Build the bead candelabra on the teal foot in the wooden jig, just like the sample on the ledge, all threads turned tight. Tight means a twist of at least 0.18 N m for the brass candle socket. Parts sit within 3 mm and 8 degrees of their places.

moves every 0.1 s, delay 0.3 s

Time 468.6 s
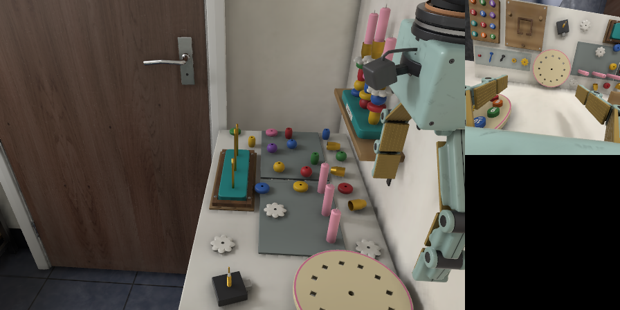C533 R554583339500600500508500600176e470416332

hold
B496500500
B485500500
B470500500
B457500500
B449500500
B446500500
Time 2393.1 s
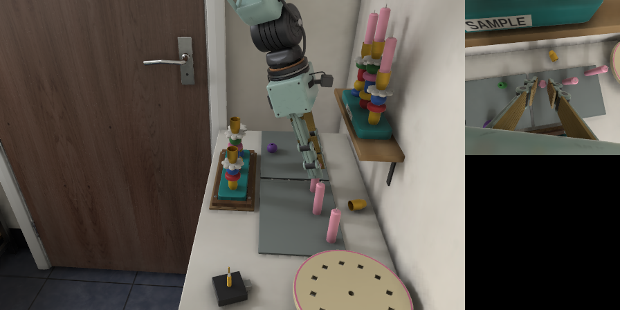C533 R549627436532594488467500406030e452462401

R500493500500500501500
hold
R501500500
hold
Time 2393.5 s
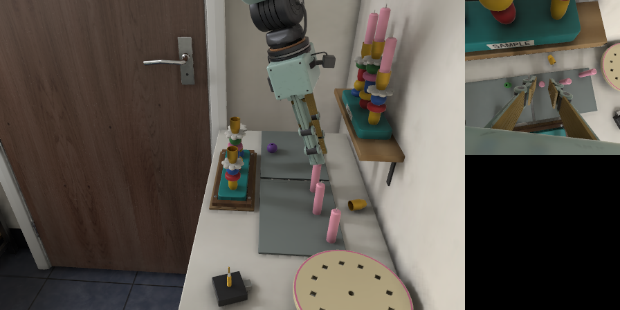C533 R549616436532594489467500406036e449456399

hold
hold
R500515500
R500530501
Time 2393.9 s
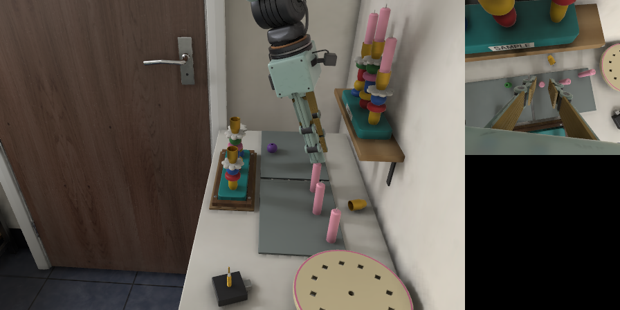C533 R549616436532594489467500406036e449457399

R501533501
R500523500
R500510500
hold
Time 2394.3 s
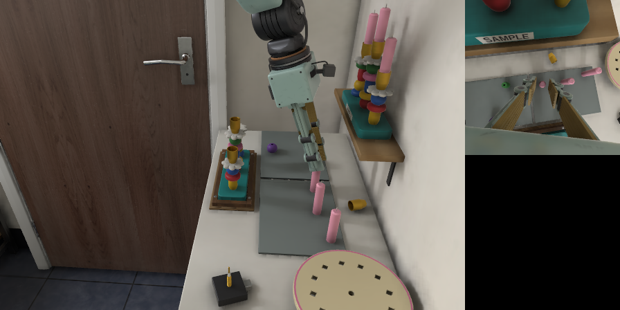C533 R550626436531594488467499406036e452463401

hold
R500499500500500500478
hold
hold
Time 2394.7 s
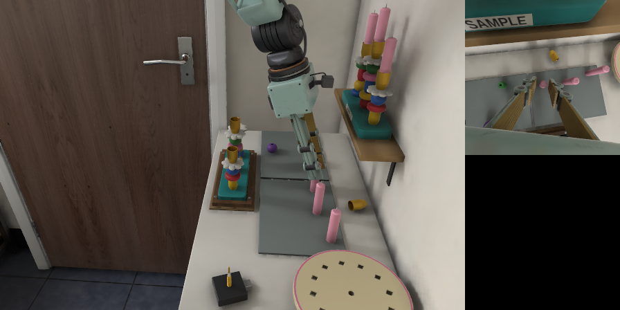C533 R550628436532594489467500406036e453464401

hold
hold
hold
R500500500500500500493
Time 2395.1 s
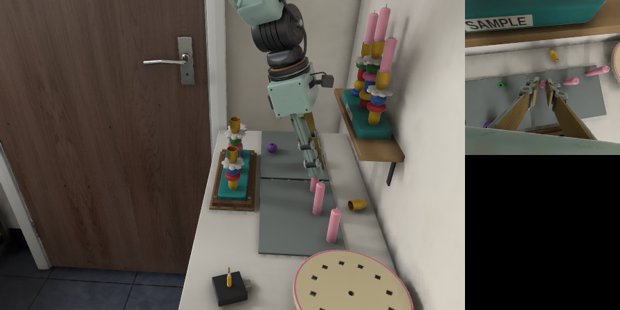C533 R550628436532594489467500406018e453464401

R500500500500500500504
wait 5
R500491500
R500484500
R499490499
R500504499
R500512500
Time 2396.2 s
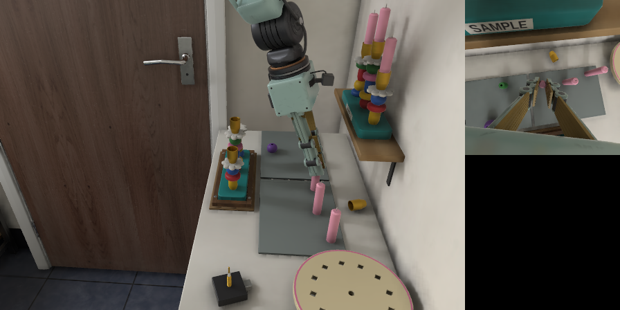C533 R550624436532594489467500406018e452462401

R500510500
R500506500
hold
hold
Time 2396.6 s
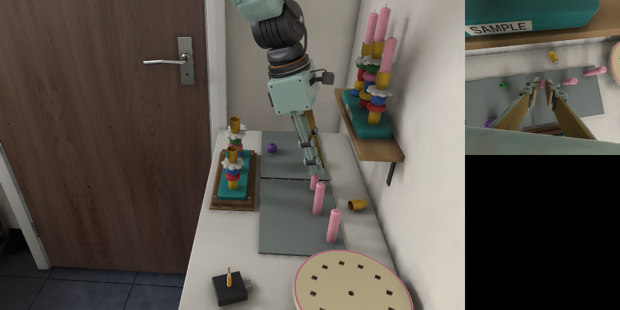C533 R550627436532594488467500406018e453464401

R500500500
R500501500500500500511
hold
hold
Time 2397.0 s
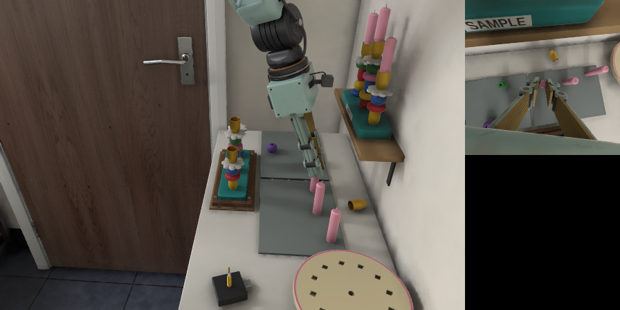C533 R550628436532594489467500406018e453464401

hold
hold
hold
hold
